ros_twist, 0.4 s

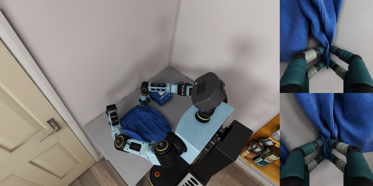R 563 -117 14, 0 0 -100, 27 96 0, 0, tips 19 -10 129, 19 6 128, -19 8 129, -19 -9 129. L 574 208 13, -1 0 -100, -4 100 0, 2, tips 18 11 129, 19 -7 128, -19 -9 129, -19 9 129. Base. Camera -25 480 1146, 48 -44 -76, -69 -72 -2

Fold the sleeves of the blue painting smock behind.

right_twist: {linear: {x: -0.015, y: -0.007, z: 0.061}, angular: {x: 0.00, y: 0.00, z: -0.08}}
right_gripper: {position: 0.000}
right_thumb: {thumb_x: 0.000, thumb_y: 0.000, thumb_z: 0.000}
right_index: {index_x: 0.000, index_y: 0.000, index_z: 0.000}
right_middle: {middle_x: 0.000, middle_y: 0.000, middle_z: 0.000}
right_ring: {ring_x: 0.000, ring_y: 0.000, ring_z: 0.000}
left_twist: {linear: {x: -0.023, y: -0.005, z: 0.061}, angular: {x: 0.00, y: -0.01, z: 0.11}}
left_gripper: {position: 0.000}
left_thumb: {thumb_x: 0.000, thumb_y: 0.000, thumb_z: 0.000}
left_index: {index_x: 0.000, index_y: 0.000, index_z: 0.000}
left_middle: {middle_x: 0.000, middle_y: 0.000, middle_z: 0.000}
left_ring: {ring_x: 0.000, ring_y: 0.000, ring_z: 0.000}
cmd_vel: {linear: {x: 0.000, y: 0.000}, angular: {z: 0.000}}
